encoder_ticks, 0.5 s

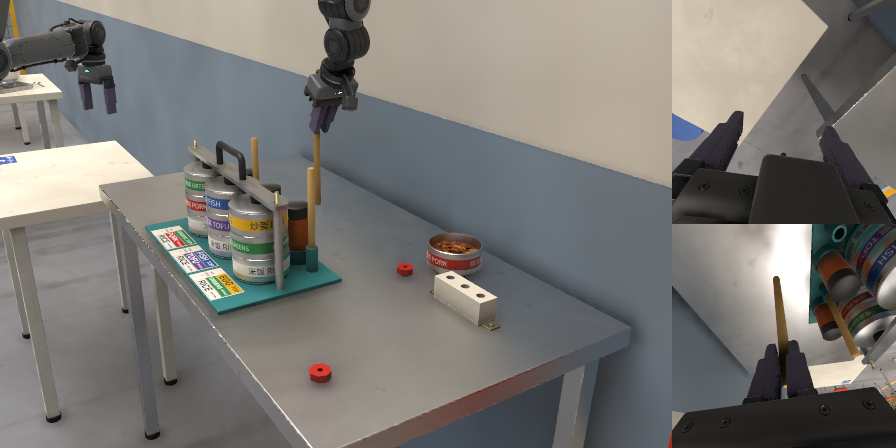R joints 65 114 -111 107 -38 27 15, 182 -534 254, 20 45 -87, -92 40 -1, 13. L joints -29 -5 10 128 4 -99 -15, 257 296 179, 0 0 -100, 0 -100 0, 94. Torso joints 682. Base. Camera -940 -1313 583, 77 51 -38, 55 -84 0
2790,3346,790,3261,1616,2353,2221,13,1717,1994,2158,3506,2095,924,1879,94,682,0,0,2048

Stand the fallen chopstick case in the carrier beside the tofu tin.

2719,3370,809,3260,1564,2396,2021,0,1717,1995,2157,3505,2095,925,1880,94,682,0,0,2048
